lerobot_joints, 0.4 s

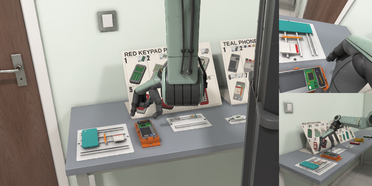R joints 81 7 86 37 -85 -65, 279 -403 862, 4 15 -99, 97 -24 0, 49, tips 20 16 141, 20 116 151, 7 53 90, -13 48 80. Torso joints 790. Base. Camera 8 562 1350, 27 -89 -37, -96 -26 -6
{"j1.pos": 81.2, "j2.pos": 7.2, "j3.pos": 85.7, "j4.pos": 37.3, "j5.pos": -85.4, "j6.pos": -64.7, "grip.pos": 43, "thumb_x.pos": 19.7, "thumb_y.pos": 16.0, "thumb_z.pos": 140.6, "index_x.pos": 20.1, "index_y.pos": 115.9, "index_z.pos": 151.1, "middle_x.pos": 7.5, "middle_y.pos": 52.7, "middle_z.pos": 89.7, "ring_x.pos": -13.3, "ring_y.pos": 48.5, "ring_z.pos": 80.1, "t1.pos": 789.6, "forward.pos": 0.0, "left.pos": 0.0, "turn_left.pos": 0.0}

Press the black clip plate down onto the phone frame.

{"j1.pos": 80.0, "j2.pos": 12.2, "j3.pos": 79.2, "j4.pos": 37.8, "j5.pos": -92.1, "j6.pos": -76.7, "grip.pos": 34, "thumb_x.pos": 22.0, "thumb_y.pos": 27.3, "thumb_z.pos": 128.7, "index_x.pos": 20.0, "index_y.pos": 121.3, "index_z.pos": 149.1, "middle_x.pos": 7.4, "middle_y.pos": 52.8, "middle_z.pos": 89.6, "ring_x.pos": -13.4, "ring_y.pos": 48.4, "ring_z.pos": 80.6, "t1.pos": 789.6, "forward.pos": 0.2, "left.pos": 0.0, "turn_left.pos": 0.0}
